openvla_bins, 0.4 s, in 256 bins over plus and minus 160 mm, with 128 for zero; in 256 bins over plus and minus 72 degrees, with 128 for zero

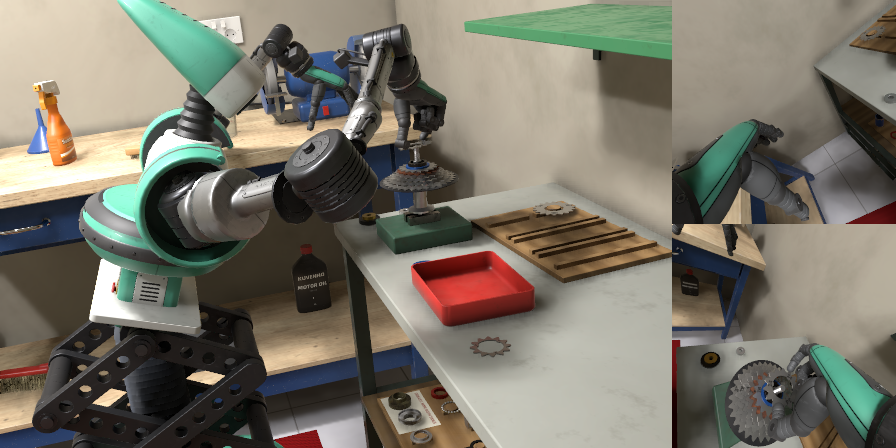R 143 -141 1346, 8 94 33, 55 -32 77, 33, tips 16 15 108, 16 80 110, 6 45 64, -10 42 56, -22 42 51. L -1 -235 1713, 12 94 32, -97 18 -18, 96, tips 15 12 123, 21 -106 124, 4 -106 125, -13 -107 122, -28 -104 102. Base. Camera 1315, -12 -94 -32

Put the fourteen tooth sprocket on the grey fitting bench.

125 110 122 128 128 128 47 128 128 128 128 128 128 128 128 128 128 128 128 128 128 128 128 128 128 128 128 128 255 128 128 128 128 128 128 128 128 128 128 128 128 128 128 128 128 128 128
